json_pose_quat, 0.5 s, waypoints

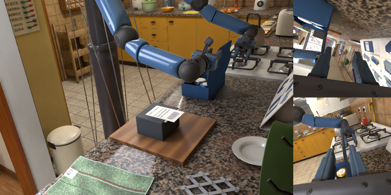R 564 -86 226, 3 100 1, 99 -2 -15, 30. L 592 204 120, 5 -92 -39, 98 12 -15, 44. Base. Camera 921 -1085 542, -52 74 -43, 83 55 -8
{"right": {"position": [0.564, -0.086, 0.226], "rotation": [0.532, -0.541, -0.452, -0.469], "gripper": 0.030}, "left": {"position": [0.592, 0.204, 0.120], "rotation": [0.369, 0.522, 0.649, -0.412], "gripper": 0.044}, "base": [0.000, 0.000, 0.000]}

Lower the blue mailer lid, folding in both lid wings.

{"right": {"position": [0.568, -0.033, 0.225], "rotation": [0.522, -0.556, -0.439, -0.474], "gripper": 0.020}, "left": {"position": [0.593, 0.173, 0.110], "rotation": [0.363, 0.519, 0.653, -0.416]}}
